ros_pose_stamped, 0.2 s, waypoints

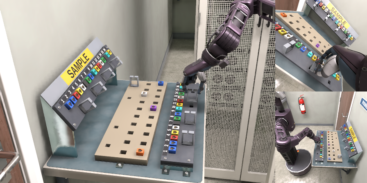R 433 -165 87, 0 0 -100, 100 3 0, 18, tips 14 19 104, 13 61 105, 5 38 53, -9 36 47, -18 35 43. Base. Camera 380 789 597, 22 -85 -47, -97 -23 -5
pose: {position: {x: 0.4330, y: -0.1647, z: 0.0869}, orientation: {x: -0.696, y: -0.718, z: -0.002, w: 0.001}}
gripper: {position: 0.0180}
thumb: {thumb_x: 0.0136, thumb_y: 0.0187, thumb_z: 0.1042}
index: {index_x: 0.0132, index_y: 0.0605, index_z: 0.1051}
middle: {middle_x: 0.0055, middle_y: 0.0381, middle_z: 0.0527}
ring: {ring_x: -0.0088, ring_y: 0.0358, ring_z: 0.0467}
little: {little_x: -0.0185, little_y: 0.0354, little_z: 0.0426}
base: {forward: 0.0000, left: 0.0000, turn_left: 0.000}

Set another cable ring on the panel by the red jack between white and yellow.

pose: {position: {x: 0.4328, y: -0.1645, z: 0.0854}, orientation: {x: -0.696, y: -0.718, z: 0.001, w: -0.001}}
gripper: {position: 0.0031}
thumb: {thumb_x: 0.0140, thumb_y: 0.0296, thumb_z: 0.1020}
index: {index_x: 0.0144, index_y: 0.0491, index_z: 0.1025}
middle: {middle_x: 0.0055, middle_y: 0.0376, middle_z: 0.0534}
ring: {ring_x: -0.0090, ring_y: 0.0360, ring_z: 0.0465}
little: {little_x: -0.0182, little_y: 0.0354, little_z: 0.0426}
base: {forward: 0.0000, left: 0.0002, turn_left: 0.000}
